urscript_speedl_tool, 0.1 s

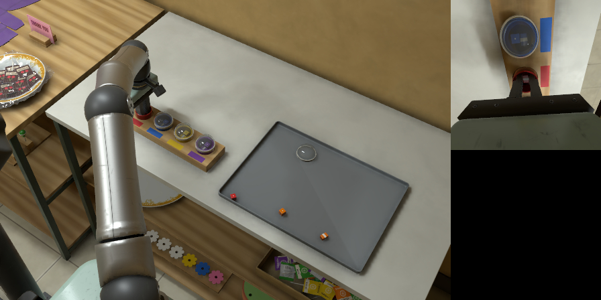R -234 1147 1091, 0 100 0, -58 0 -81, 14. Base. Camera 1181, 1 77 64, 100 -1 0

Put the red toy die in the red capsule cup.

speedl(in_tool([-0.004, 0.002, 0.000, 0.00, 0.00, 0.00]), a=5)
rq_move(223)
set_base([0.000, 0.000, 0.00])
